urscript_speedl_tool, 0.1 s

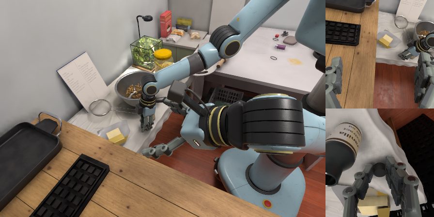R -120 657 526, -21 97 -13, 52 0 -86, 20. L -27 322 255, -70 56 44, 43 -16 89, 104. Camera 670, -4 71 70, 100 5 0

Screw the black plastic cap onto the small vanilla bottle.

speedl(in_tool([0.000, 0.000, 0.000, 0.00, 0.00, 0.00]), a=5) # right
rq_move(255) # right
speedl(in_tool([0.000, 0.000, 0.000, 0.00, 0.00, 0.00]), a=5) # left
rq_move(0) # left
